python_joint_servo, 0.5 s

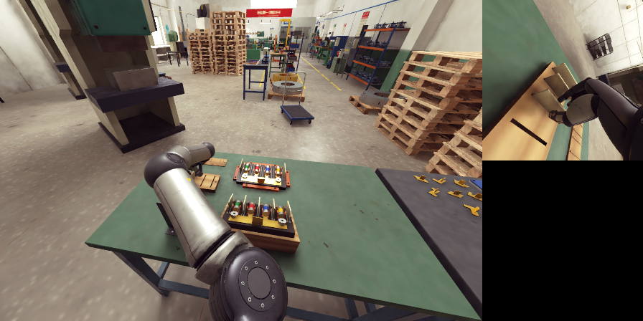R joints 110 32 -63 72 106 -60 -114, 403 -625 911, 3 -17 -98, 99 -9 5, 10, tips 12 23 105, 13 56 105, 5 36 62, -9 34 55. Torso joints 770. Base. Head -80 38. Camera 66 -88 1456, 14 -78 -62, -98 -17 0
arm.servo_j([1.912, 0.562, -1.106, 1.251, 1.858, -1.045, -1.987])
arm.gripper.move(0.010)
arm.move_thumb(0.012, 0.023, 0.105)
arm.move_index(0.013, 0.056, 0.105)
arm.move_middle(0.005, 0.036, 0.062)
arm.move_ring(-0.009, 0.034, 0.055)
torso.move(0.770)
base.move(0.000, 0.000, 0.000)
head.move(-1.396, 0.662)

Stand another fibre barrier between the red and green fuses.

arm.servo_j([1.911, 0.562, -1.105, 1.249, 1.858, -1.044, -1.985])
arm.gripper.move(0.001)
arm.move_thumb(0.012, 0.030, 0.105)
arm.move_index(0.013, 0.050, 0.105)
